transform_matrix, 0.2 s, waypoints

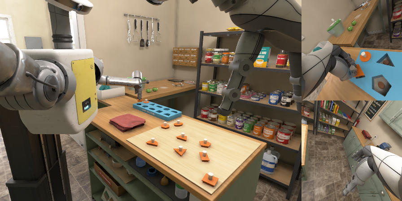R 532 -415 436, 0 0 -100, 100 0 0, 104, tips 9 -10 133, 25 112 135, 7 113 135, -11 113 131. L 256 836 96, 0 3 -100, 6 -100 -3, 7, tips 16 -38 134, 26 -62 136, 7 -60 135, -11 -46 60. Base. Camera 370 -659 515, -1 96 -28, 100 1 0
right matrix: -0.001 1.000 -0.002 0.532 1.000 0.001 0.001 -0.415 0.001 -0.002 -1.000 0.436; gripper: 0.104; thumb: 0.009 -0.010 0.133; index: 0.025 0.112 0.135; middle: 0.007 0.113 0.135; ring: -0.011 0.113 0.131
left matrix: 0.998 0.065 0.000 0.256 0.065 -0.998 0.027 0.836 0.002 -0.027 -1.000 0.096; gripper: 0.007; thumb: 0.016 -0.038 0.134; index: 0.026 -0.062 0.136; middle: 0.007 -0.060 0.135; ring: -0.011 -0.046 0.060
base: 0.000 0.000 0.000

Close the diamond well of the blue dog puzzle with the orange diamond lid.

right matrix: -0.001 1.000 -0.003 0.532 1.000 0.001 0.002 -0.415 0.002 -0.003 -1.000 0.436
left matrix: 0.995 0.102 -0.006 0.251 0.102 -0.994 0.033 0.840 -0.003 -0.033 -0.999 0.084; gripper: 0.000; thumb: 0.017 -0.049 0.130; index: 0.025 -0.056 0.133; middle: 0.007 -0.055 0.133; ring: -0.011 -0.045 0.061
